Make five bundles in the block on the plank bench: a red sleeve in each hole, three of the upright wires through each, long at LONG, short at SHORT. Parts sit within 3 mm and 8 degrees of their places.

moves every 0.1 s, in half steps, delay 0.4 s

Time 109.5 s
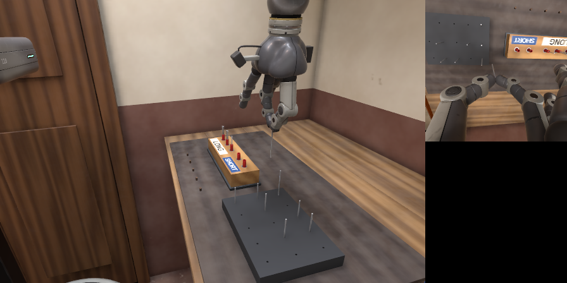C524 R529546384498599512475488596000t500487675i530606670m500508678r470606670e456416359

R462520592r500498501
R465522583
R474522560
R483518537
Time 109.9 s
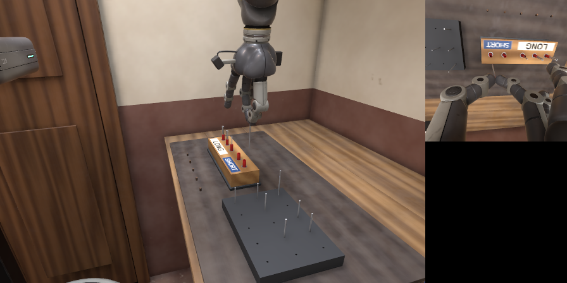C524 R520550405497599511475488596000t500487675i530596675m500508678r470597675e455414369

R494510515
R499502504
hold
hold
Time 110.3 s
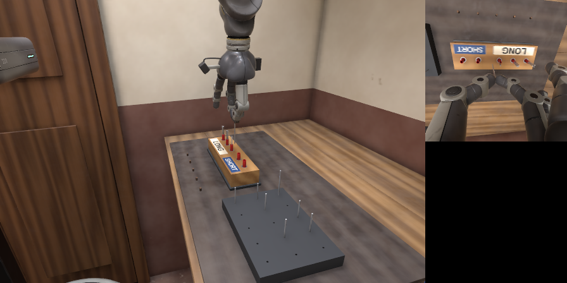C524 R512555423497599511475488596000t500487675i530595676m500508678r470595676e455416380

R499502504
R499504510
R498504512
R497502510
